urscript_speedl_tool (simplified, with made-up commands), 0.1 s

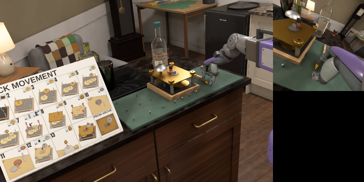R 258 570 1160, -24 96 -12, -45 0 89, 14, tips 15 24 122, 15 71 123, 6 36 87, -8 31 78, -18 33 70. Base. Camera 599, -5 45 89, 99 12 0

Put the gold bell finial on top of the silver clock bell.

speedl(in_tool([0.014, 0.004, -0.046, -0.06, -0.18, -0.24]), a=5)
rq_move(220)
set_thumb([0.002, 0.019, -0.005])
set_index([-0.001, -0.010, 0.000])
set_middle([0.000, 0.000, 0.000])
set_ring([0.000, 0.000, 0.000])
set_little([0.000, 0.000, 0.000])
set_base([0.000, 0.000, 0.00])
